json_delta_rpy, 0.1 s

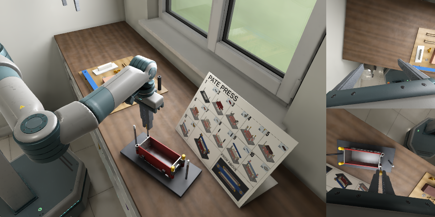R 362 -669 135, 3 1 -100, -2 100 0, 11. L 676 256 292, 0 0 -100, 0 -100 0, 128. Base. Camera -72 -1119 795, 56 48 -68, 65 -76 0

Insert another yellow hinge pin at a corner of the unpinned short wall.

{"right": {"position": {"x": -0.1, "y": -0.1, "z": -2.6}, "grip": 0.00}}
